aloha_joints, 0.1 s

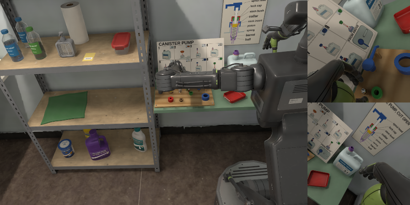R joints 126 15 -79 131 -84 98 -64, 281 3 1078, 0 0 -100, 100 0 0, 96, tips 15 -12 123, 21 106 124, 4 106 125, -13 107 122, -28 104 102. L joints 66 76 -88 94 107 -38 -41, 459 372 779, 0 0 -100, -72 69 0, 31, tips 15 -24 125, 24 -70 125, 6 -70 126, -10 -40 66, -22 -39 59. Torso joints 361. Base. Camera -793 560 1742, 76 3 -65, -4 -100 -9
[1.158, 1.328, -1.537, 1.633, 1.873, -0.660, -0.708, 0.32, 0.015, -0.024, 0.125, 0.024, -0.070, 0.125, 0.006, -0.070, 0.126, -0.010, -0.040, 0.066, -0.022, -0.039, 0.059, 2.192, 0.266, -1.385, 2.289, -1.471, 1.716, -1.110, 1.00, 0.015, -0.012, 0.123, 0.021, 0.106, 0.124, 0.004, 0.106, 0.125, -0.013, 0.107, 0.122, -0.028, 0.104, 0.102, 0.361, 0.000, 0.000, 0.000]

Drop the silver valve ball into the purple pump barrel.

[1.221, 1.327, -1.622, 1.628, 1.906, -0.641, -0.730, 0.32, 0.015, -0.024, 0.125, 0.024, -0.070, 0.125, 0.006, -0.070, 0.126, -0.010, -0.041, 0.066, -0.021, -0.038, 0.059, 2.195, 0.266, -1.383, 2.287, -1.468, 1.717, -1.112, 1.00, 0.015, -0.012, 0.123, 0.021, 0.106, 0.124, 0.004, 0.106, 0.125, -0.013, 0.107, 0.122, -0.028, 0.104, 0.102, 0.360, 0.000, 0.000, 0.000]
